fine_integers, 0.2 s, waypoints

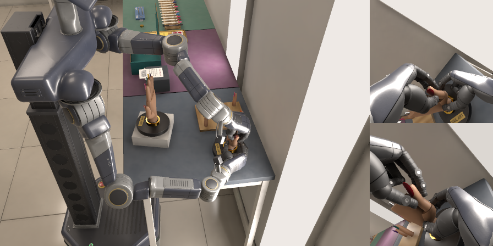R 574 -105 82, -3 100 -6, 100 3 0, 22, tips 15 28 124, 25 64 126, 6 66 124, -10 43 56, -22 41 51. L 576 -134 144, -2 32 -95, -100 -2 1, 8, tips 15 -33 124, 25 -57 126, 7 -56 125, -10 -42 57, -22 -41 52. Base. Camera 370 -1003 1046, 2 73 -69, 100 -2 0
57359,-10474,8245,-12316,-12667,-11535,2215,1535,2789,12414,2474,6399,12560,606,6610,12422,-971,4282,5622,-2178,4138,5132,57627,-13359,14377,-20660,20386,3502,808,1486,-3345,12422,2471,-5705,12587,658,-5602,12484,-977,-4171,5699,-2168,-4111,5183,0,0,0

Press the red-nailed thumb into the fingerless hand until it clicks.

57340,-10426,8207,-12409,-12626,-11647,817,1673,5386,11516,2100,4765,11952,572,5466,11909,-981,4306,5609,-2124,4091,5173,57633,-13346,14296,-20726,20249,3526,0,1586,-5045,11922,2171,-4605,12187,558,-4902,12184,-1075,-4294,5555,-2129,-4109,5185,-1,1,-4
